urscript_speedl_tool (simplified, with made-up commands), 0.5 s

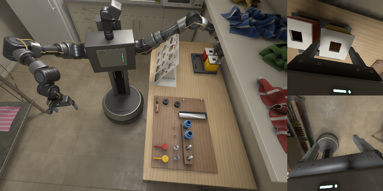R -468 796 409, 0 100 0, -99 0 -14, 110. L 625 818 916, -1 100 0, -6 0 -100, 91. Base. Camera 949, 2 84 55, 100 -2 0

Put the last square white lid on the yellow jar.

right: speedl(in_tool([0.000, 0.000, 0.000, 0.00, 0.00, 0.00]), a=5)
right: rq_move(0)
left: speedl(in_tool([-0.001, 0.000, 0.007, 0.00, 0.00, 0.01]), a=5)
left: rq_move(63)
set_base([0.000, 0.000, 0.000])
